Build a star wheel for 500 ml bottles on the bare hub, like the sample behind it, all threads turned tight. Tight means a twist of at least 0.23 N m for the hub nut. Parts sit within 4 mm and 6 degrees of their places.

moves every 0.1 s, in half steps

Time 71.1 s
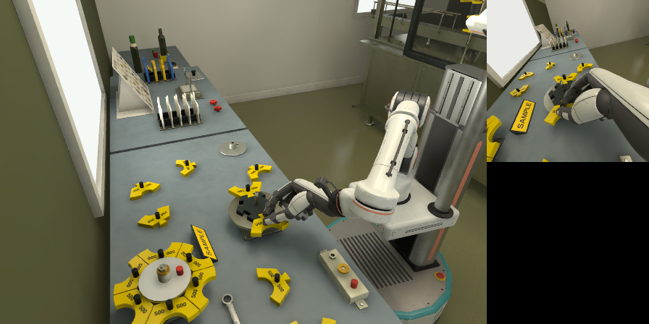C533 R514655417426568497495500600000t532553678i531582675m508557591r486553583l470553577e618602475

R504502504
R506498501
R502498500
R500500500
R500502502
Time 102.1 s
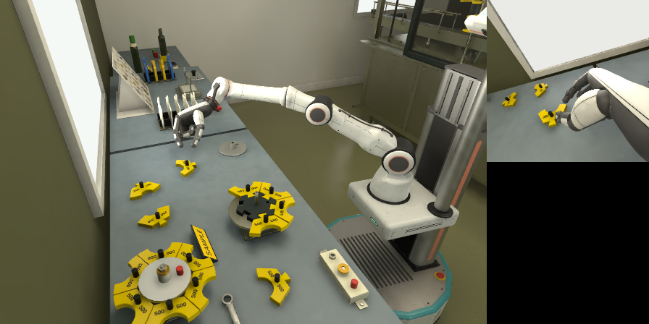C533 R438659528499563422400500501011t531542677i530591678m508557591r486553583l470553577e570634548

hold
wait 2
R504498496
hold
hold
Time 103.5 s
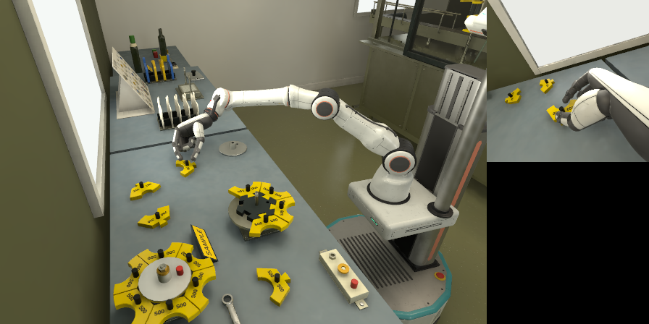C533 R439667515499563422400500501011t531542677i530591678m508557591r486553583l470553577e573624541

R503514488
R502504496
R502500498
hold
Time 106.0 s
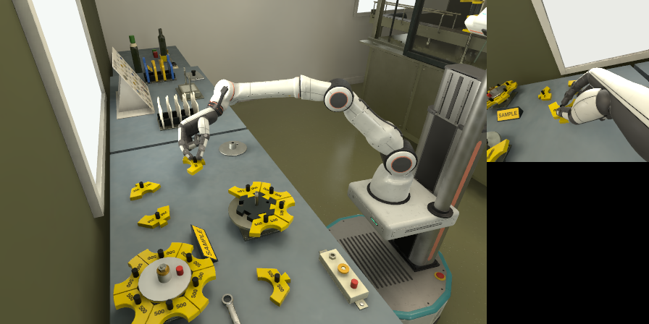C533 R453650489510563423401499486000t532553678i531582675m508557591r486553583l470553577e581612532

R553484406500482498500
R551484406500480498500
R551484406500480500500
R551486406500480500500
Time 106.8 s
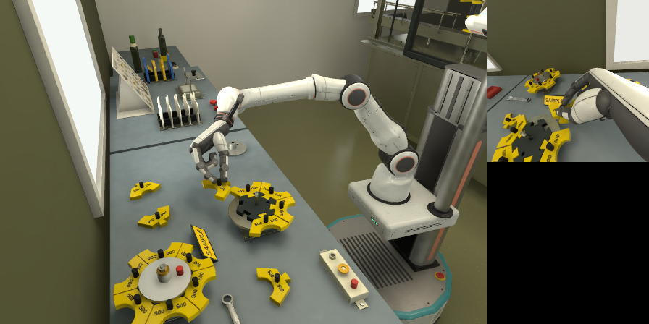C533 R477644447531564430409500459000t532553678i531582675m508557591r486553583l470553577e589604518

R551488408500484500500
R551490410498486500500
R548496417498488500500
R539508432500490500500
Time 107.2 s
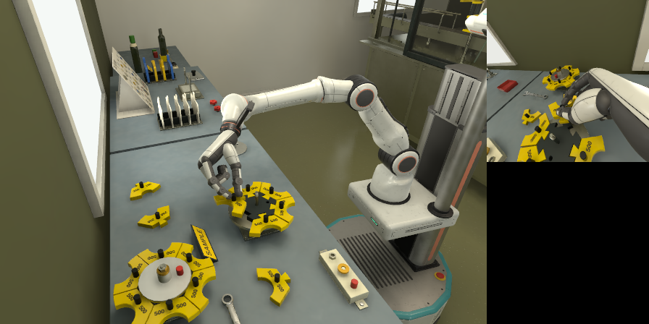C533 R488644428538564433413500450000t532553678i531582675m508557591r486553583l470553577e592602512

R529518449500494500500
R515522474
R505518493
R500508502
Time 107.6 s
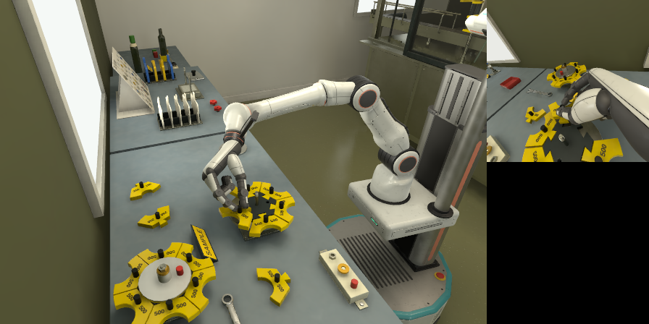C533 R491648423540564434414500448000t532553678i531582675m508557591r486553583l470553577e592602509

R500502504
hold
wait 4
R500498504
hold
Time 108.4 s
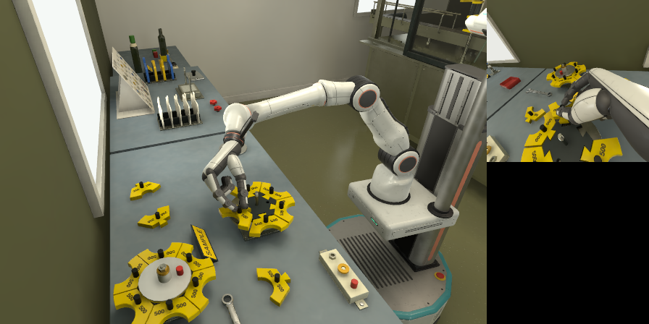C533 R490648423540564434414500448000t532553678i531582675m508557591r486553583l470553577e592602509

hold
hold
R502500502500498500500
R504502500500496502500
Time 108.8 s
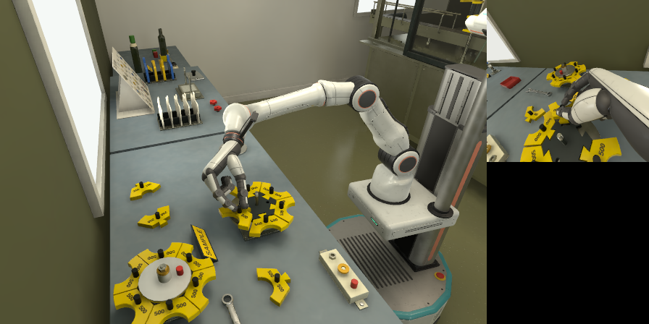C533 R490648423540564434415500448000t532553678i531582675m508557591r486553583l470553577e592602509

R504506500500496502500
R504508500500496502500
R502510502
R500508502
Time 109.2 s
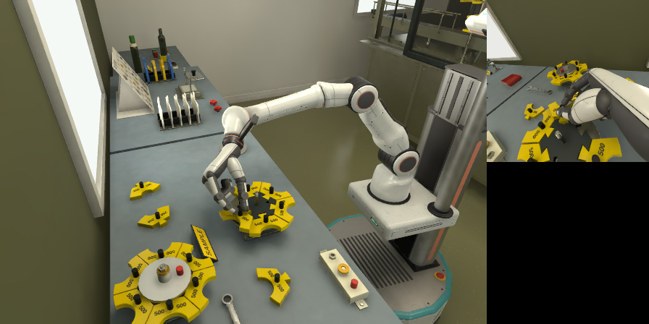C533 R491651423541564435416499446000t532553678i531582675m508557591r486553583l470553577e591603509

R500508502
R502508502
R502508502
R502508502
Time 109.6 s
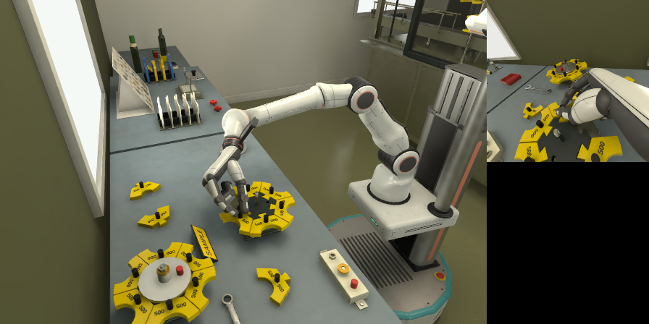C533 R491653423541564435416498446000t532553678i531582675m508557591r486553583l470553577e591603509

R502510502
R502508502
R500506502
R502498502
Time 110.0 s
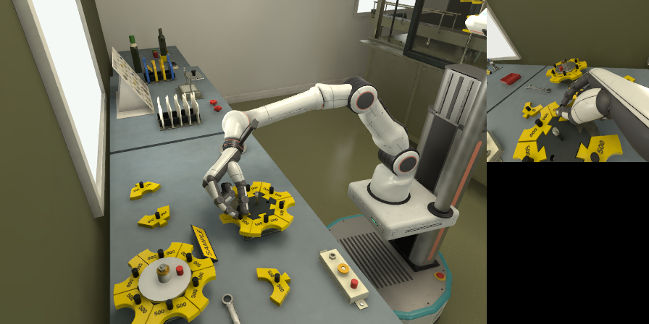C533 R491654423541564435416498446000t533553678i531582675m508557591r486553583l470553577e591603509

hold
hold
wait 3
R500498500t502490499i499506500
Rt505494498i498506500
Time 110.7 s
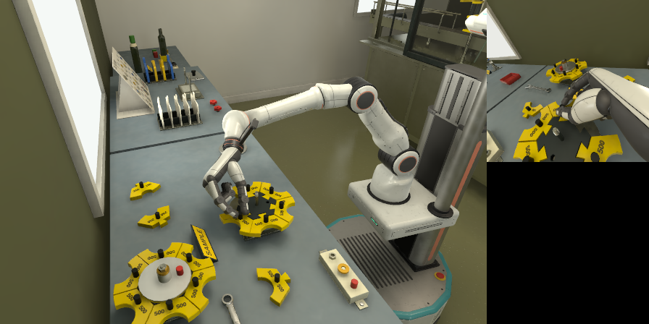C533 R491654423541564435416499446000t533553678i531582675m508557591r486553583l470553577e591603509

Rt507495497
Rt501490499i499506499
Rt496493501i501507501
Rt493496502i501504502
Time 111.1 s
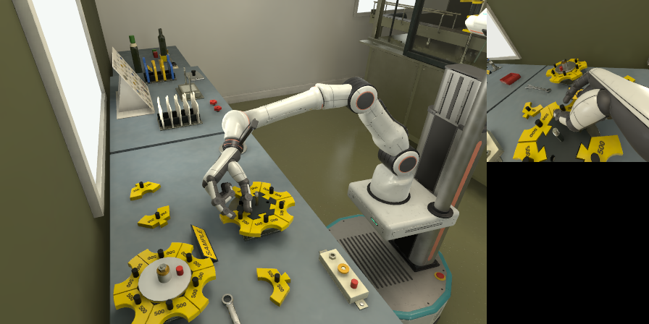C533 R491654423541564435416499446011t536541676i529591674m508557591r486553583l470553577e591603509

Ri501498501
Rt497501500i500496501
Ri500499501
hold
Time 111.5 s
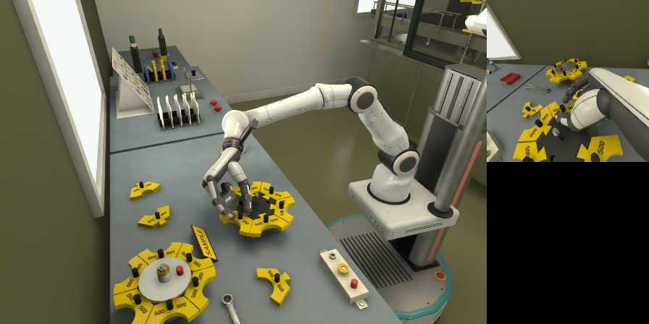C533 R491654423541564435416499446011t531541677i530591678m508557591r486553583l470553577e591603509

Rt499500500i500502501
Ri500501501
R502496502
R502488502
R504478496500498502500
R507470475502494502500
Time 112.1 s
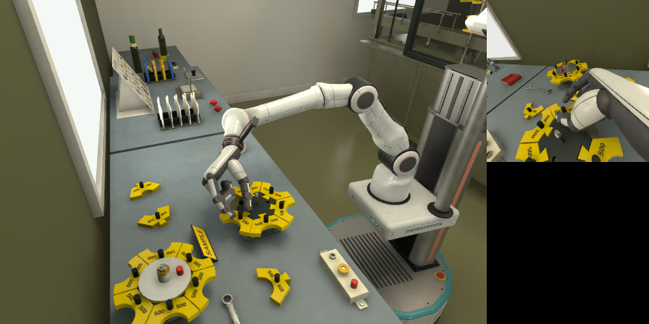C533 R491651422541565436417498445012t530541677i530592678m508557591r486553583l470553577e591603509

R511466451504488504500
R515472432509480507500
R518482422511474507500
R518490420511474507500
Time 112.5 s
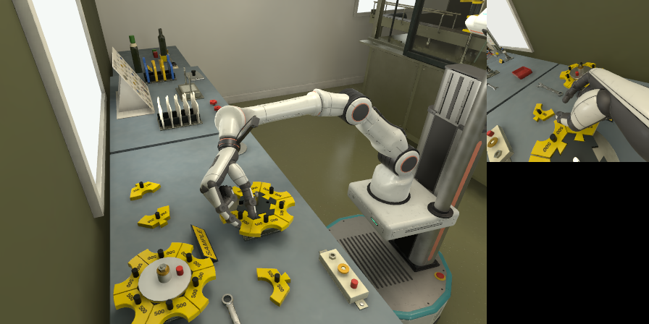C533 R494647407547571448427499432012t530541677i530592678m508557591r486553583l470553577e585610502

R516494426509478509500
R516498438505484508500
R513504454502488504500
R507510475
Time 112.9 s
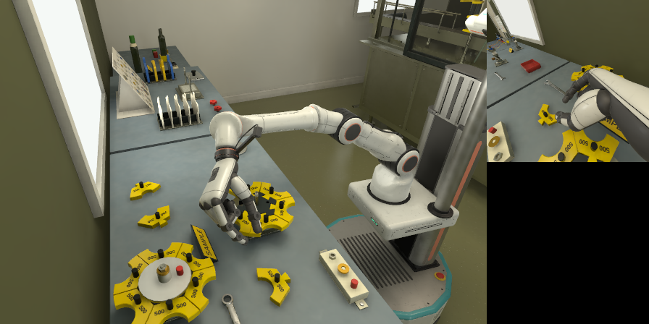C533 R498648395550576458435500424012t530541677i530592678m508557591r486553583l470553577e577623492

R501510492
R500504500
hold
hold
hold
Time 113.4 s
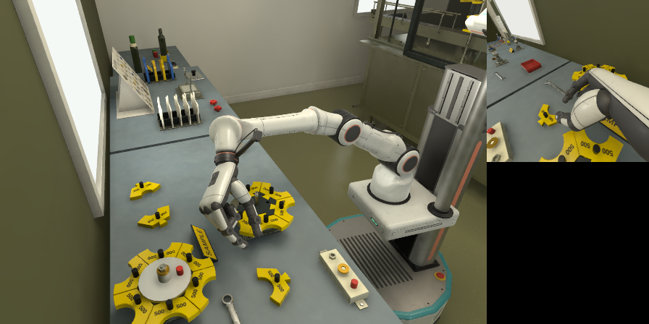C533 R497650394550575457435500424012t530541677i530592678m508557591r486553583l470553577e577624491

R510504497
R521516488
R536528474
R545540465
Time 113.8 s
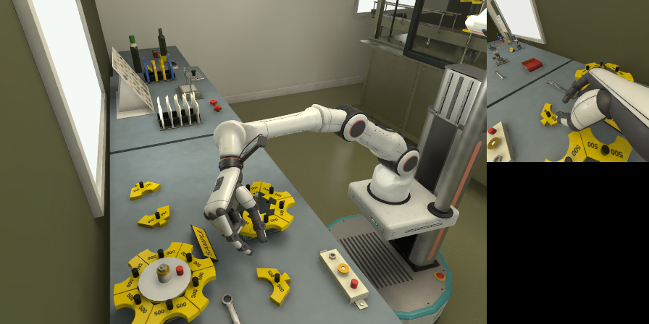C533 R502653391550575457435499424012t530541677i530592678m508557591r486553583l470553577e581619491

R548546461
R545546465
R536540474
R524532483
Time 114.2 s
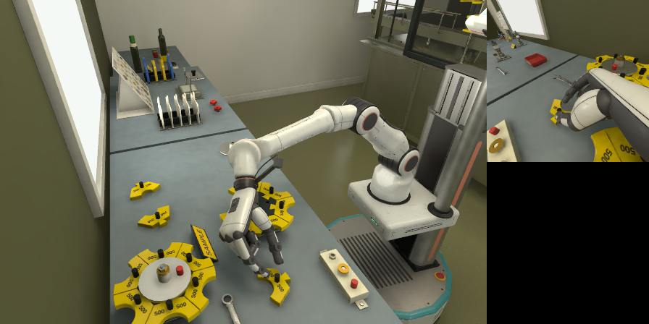C533 R511664383550575457435500424012t530541677i530592678m508557591r486553583l470553577e588613490

R517524490
R510516495
R504508500
hold
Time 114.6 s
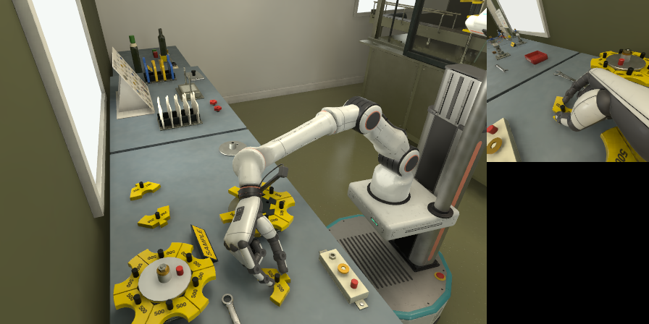C533 R513668381550575457435499424012t530541677i530592678m508557591r486553583l470553577e589612489

hold
hold
Rt499511501i501491499
Ri501488496
Rt500511500i500488496
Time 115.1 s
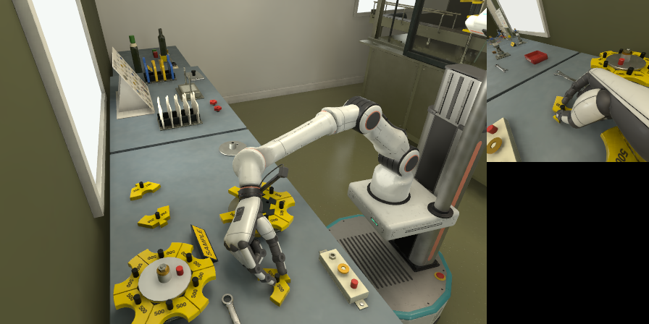C533 R513668381550575457435499424001t530549678i531584677m508557591r486553583l470553577e589612489

Ri499488496
Rt501509497i499488495
Rt501512496i499488495
Rt501515496
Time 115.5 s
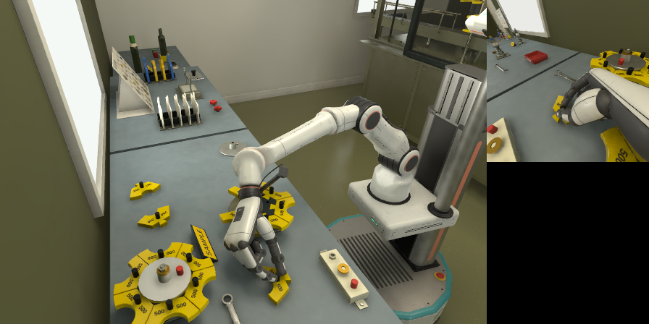C533 R513668381550575457435500424000t530549678i531579675m508557591r486553583l470553577e589612489

Rt503520494
Rt503523493
Rt503523493
hold
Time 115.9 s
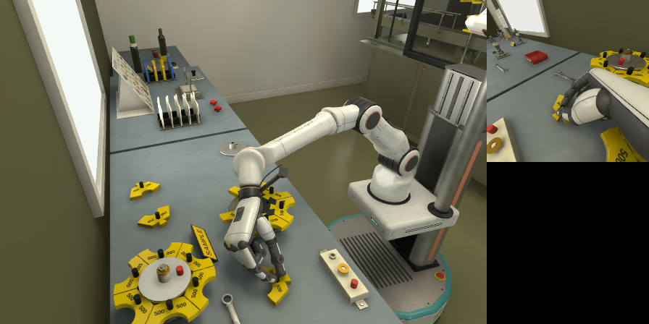C533 R513668381550575457435500424000t531552678i531582675m508557591r486553583l470553577e589612489

hold
R502484502
R502470502
R500444504500504502500
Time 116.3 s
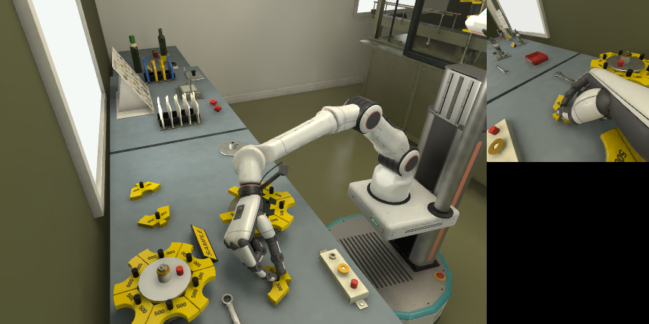C533 R513665381550575457435499424000t531553678i531583675m508557591r486553583l470553577e589611489

R499424510502508500500
R495410527502512500500
R484412544500516500500
R475426565500518500500
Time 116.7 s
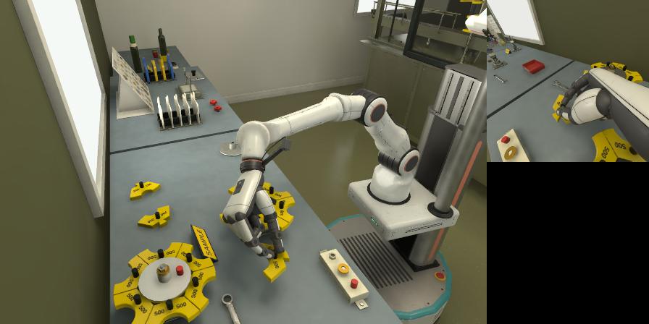C533 R511648386546576453428500430000t531553678i531583675m508557591r486553583l470553577e593606493

R468450582500520500500
R463470590500520500500
R464482594500520500500
R462492596500520500500
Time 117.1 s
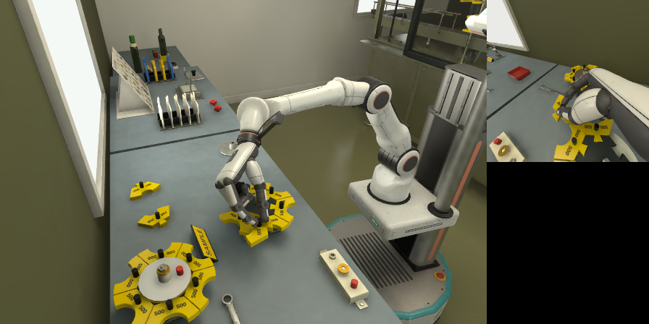C533 R502640405538576446418500443000t531553678i531583675m508557591r486553583l470553577e598599502

R462494596500520500500
R462498596502520500500
R462500596502518500500
R461504591502516500500
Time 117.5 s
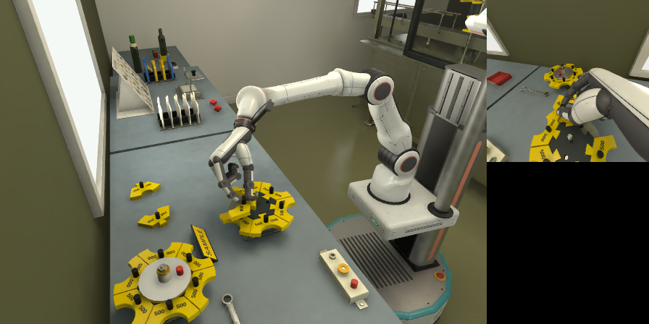C533 R493640426529575441410500456000t531553678i531583675m508557591r486553583l470553577e602596510

R464512582502514500500
R473520565500510500500
R483526546500508500500
R491526525
